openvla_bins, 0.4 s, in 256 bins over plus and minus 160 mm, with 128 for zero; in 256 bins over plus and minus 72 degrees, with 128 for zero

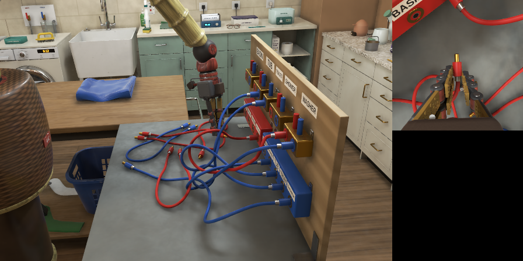R 73 -4 1287, 16 96 21, -54 26 -80, 16. Base. Camera 664, -4 -90 -44

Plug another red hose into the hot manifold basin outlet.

147 119 118 121 83 108 0 128 128 128
